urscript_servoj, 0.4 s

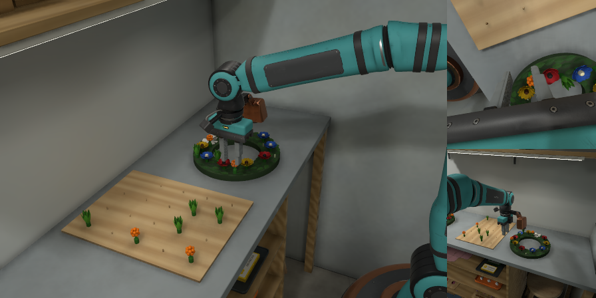R joints -15 -1 109 0 72 100, 613 143 98, 0 0 -100, 100 9 0, 32. Camera 36 915 692, 53 -68 -51, -80 -60 -4
servoj([-0.2545, -0.0245, 1.9016, -0.0035, 1.2594, 1.7407])
rq_move(180)

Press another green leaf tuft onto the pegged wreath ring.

servoj([-0.4555, -0.0327, 1.9197, 0.0011, 1.2548, 1.8002])
rq_move(172)
